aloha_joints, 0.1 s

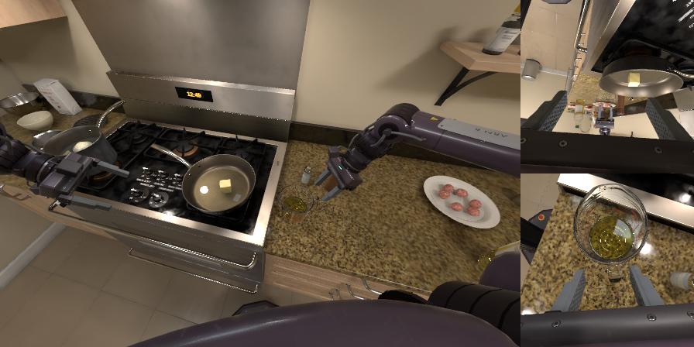R joints 111 73 -119 106 -65 26 -145, 444 -281 1055, 0 45 -89, 100 1 0, 56. L joints 116 64 -124 76 -77 63 7, 487 327 1148, -8 -76 -64, 99 -10 0, 100. Torso joints 837. Base. Head -10 49. Camera 133 -13 1545, 65 -12 -75, -17 -98 0
[2.019, 1.124, -2.163, 1.328, -1.336, 1.093, 0.129, 0.91, 1.942, 1.281, -2.083, 1.850, -1.132, 0.449, -2.536, 0.51, 0.837, 0.000, 0.000, 0.000, -0.175, 0.851]

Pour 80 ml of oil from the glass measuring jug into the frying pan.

[2.019, 1.125, -2.162, 1.330, -1.336, 1.092, 0.129, 0.91, 2.026, 1.362, -2.024, 1.965, -1.254, 0.465, -2.492, 0.51, 0.837, 0.000, 0.000, 0.000, -0.178, 0.850]
